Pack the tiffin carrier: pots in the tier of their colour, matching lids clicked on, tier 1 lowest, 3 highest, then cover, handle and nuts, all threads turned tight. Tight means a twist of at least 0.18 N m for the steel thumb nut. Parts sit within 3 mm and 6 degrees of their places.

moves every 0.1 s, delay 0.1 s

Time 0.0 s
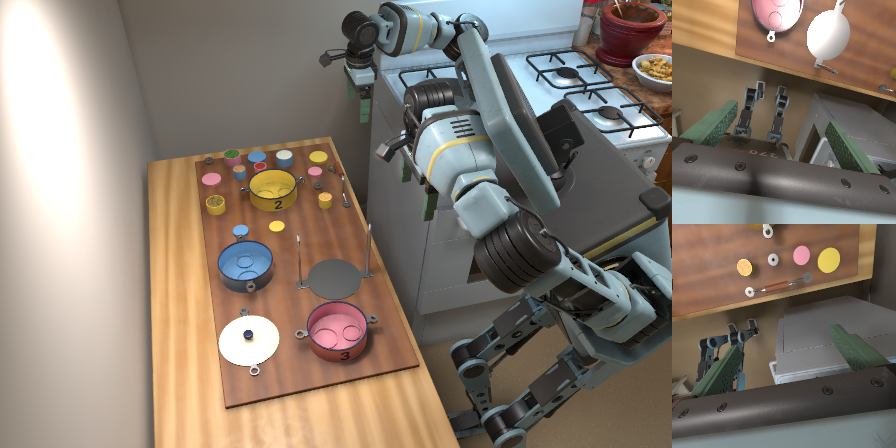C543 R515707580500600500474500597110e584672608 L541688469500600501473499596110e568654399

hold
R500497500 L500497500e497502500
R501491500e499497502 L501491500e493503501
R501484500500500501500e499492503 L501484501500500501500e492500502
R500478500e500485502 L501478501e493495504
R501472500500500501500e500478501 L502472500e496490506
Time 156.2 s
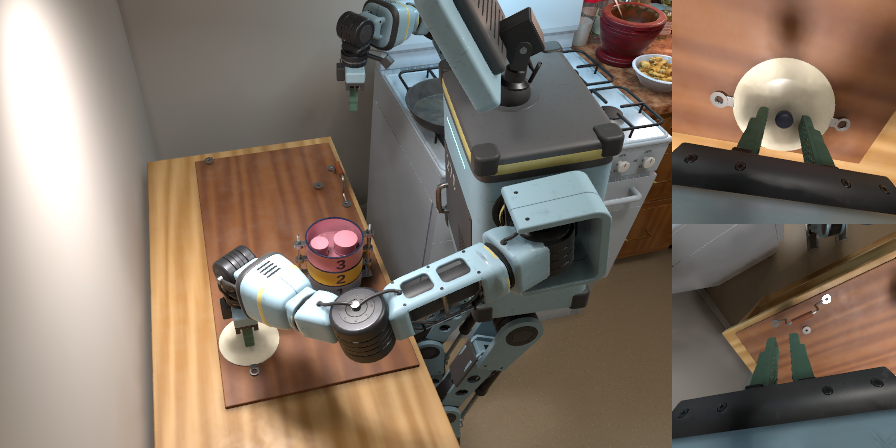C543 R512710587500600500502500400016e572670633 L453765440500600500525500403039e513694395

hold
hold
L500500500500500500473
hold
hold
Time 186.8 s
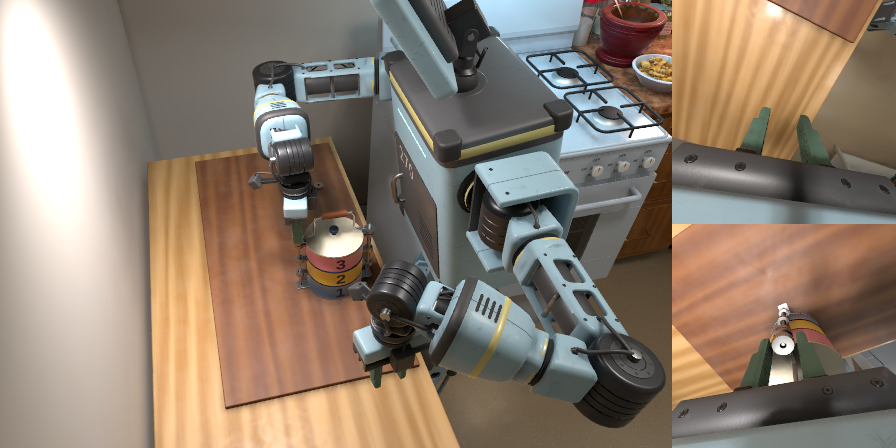C543 R479727481500600500475500597031e465677557 L523710381500600500592500539034e595670356

R500500500500443500500e500496500
R500500499499443500500
R500500500499444500500
R500501501500444500500
R500500500500444501500
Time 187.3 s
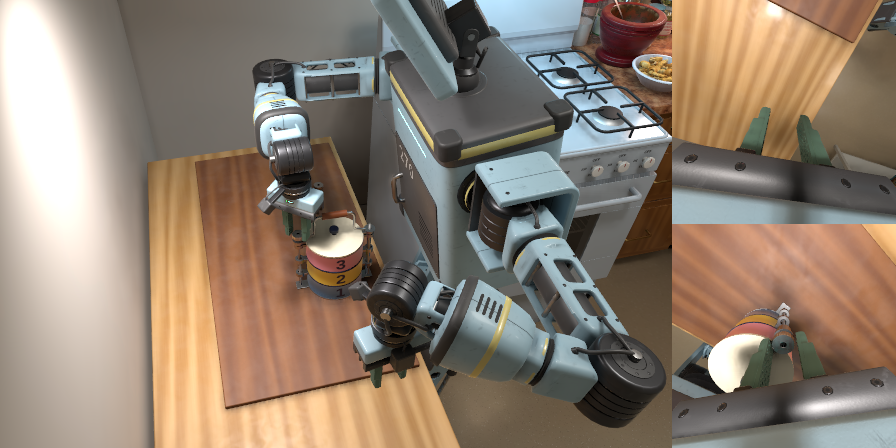C543 R479727481500600500403500525031e465677557 L523710381500600500592500539034e595670356

R500500500500444500500e500496499
R500500500500444500500
R500500500500443500500
R500500500500443500500
R500500500500444500500
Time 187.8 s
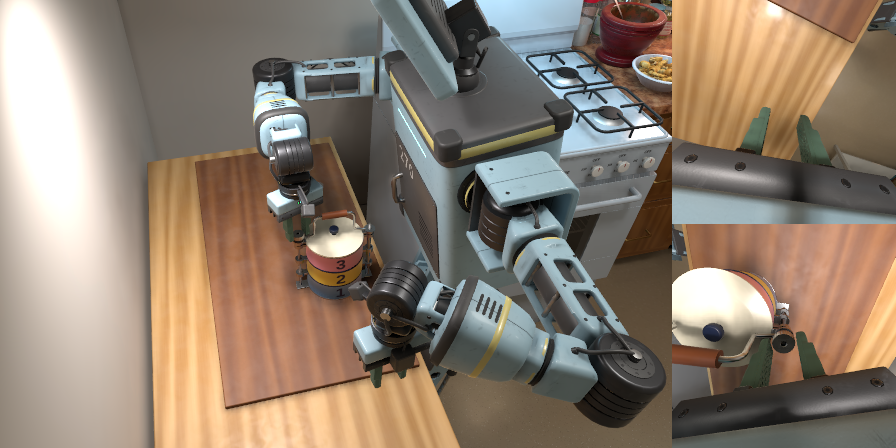C543 R479727481500600500432501427031e465676557 L523710381500600500592500539034e595670356

R500500500500444501500e500496500
R500500500499444501500
R500499500499444500500
R500500500500444500500
R500500500500444500500e500497499
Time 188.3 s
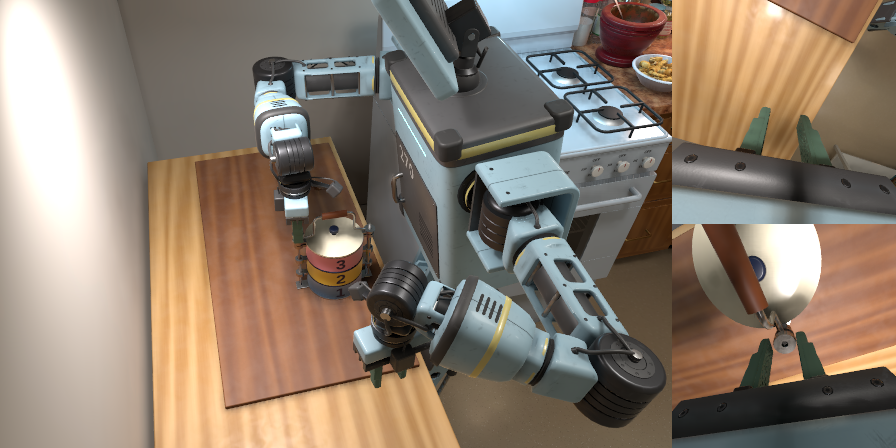C543 R479727482500600500540500408031e465675557 L523710381500600500592500539034e595670356

R500501500500444500500
R500501500500443500500
R500502500500443500500
R500501500500445500487
R500501500500461500500e500497500
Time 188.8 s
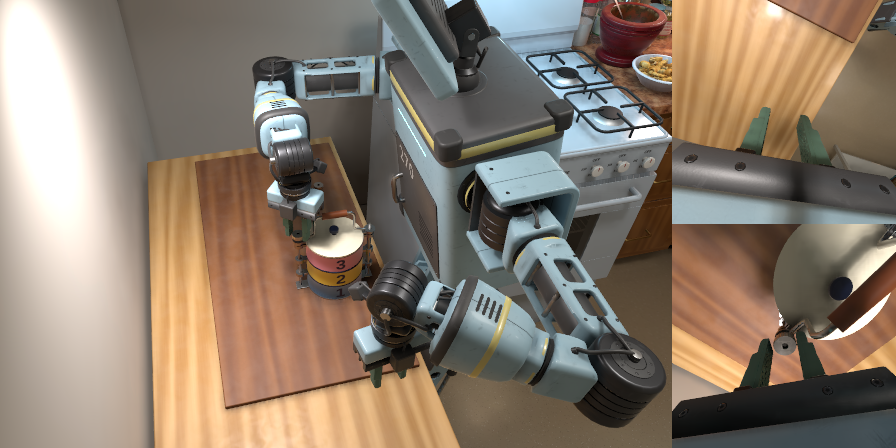C543 R479728481500600501599500490026e465675557 L523710381500600500592500539034e595670356

R500501500499483500500
hold
R500501500500501500500
R500501500501517500490
R499501500501540500500
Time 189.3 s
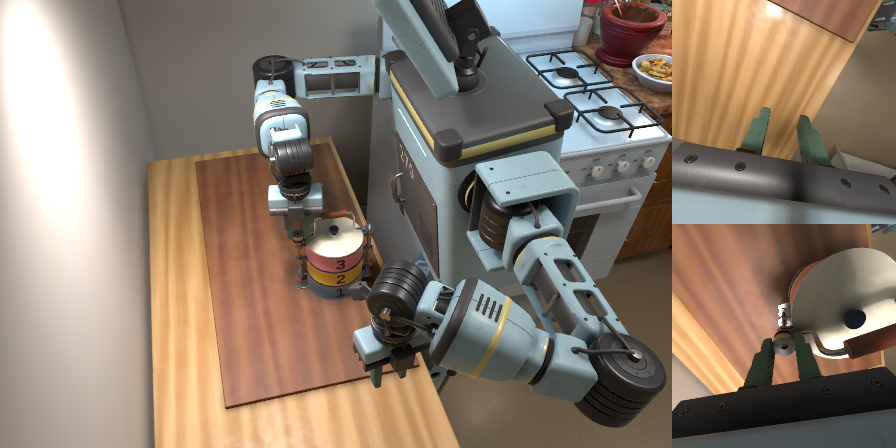C543 R479728481500600500600500502025e465675557 L523710381500600500592500539034e595670356

R499501500500553500500
R499501500500557500500
R499501500501558500500e500499499
R499501500500557500500
R499501500500557500500
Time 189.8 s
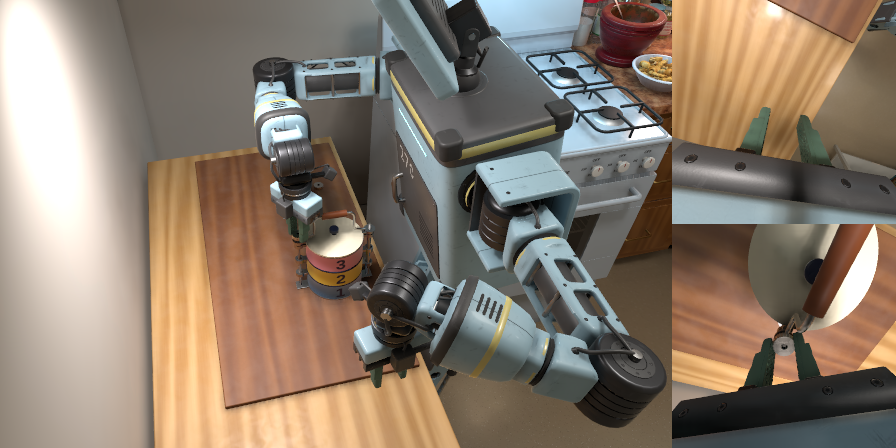C543 R479728481500600500556500417025e465675557 L523710381500600500592500539034e595670356

R499501500501558500500
R499501501500558500500e500500500
R498501501500557500500
R499501501501557499500
R499501501500558500500
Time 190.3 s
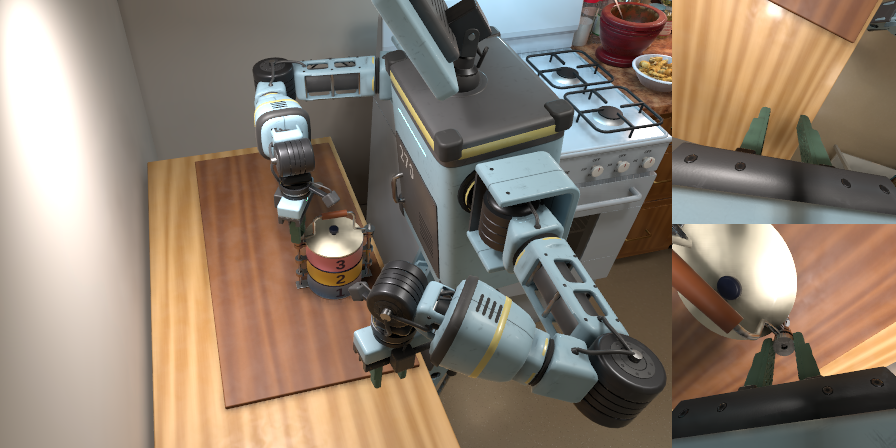C543 R479728481500600500446500416025e465676557 L523710381500600500592500539034e595670356

R499501501500557500500e500501500
R499501501501557499500
R499501501500557500500
R499501501500557500500
R500501501500557499500e500500500
